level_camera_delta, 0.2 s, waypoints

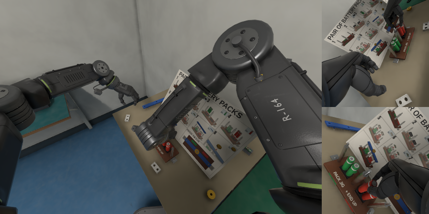R 17 505 275, 0 100 0, 60 0 80, 6, tips 13 26 104, 13 52 105, 6 38 53, -9 35 47, -18 35 43. L -157 454 442, 0 100 0, -100 0 0, 41, tips 13 -13 104, 18 -66 105, 3 -66 105, -10 -66 102, -23 -68 92. Base. Camera 600, 0 74 68, 100 0 0

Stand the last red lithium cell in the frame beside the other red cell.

R502500500500500500494t501513496i502488496m500500500r500500500l500500500 L500500500500500500501t500500500i500500500m500500500r500500500l499500500 B500500500
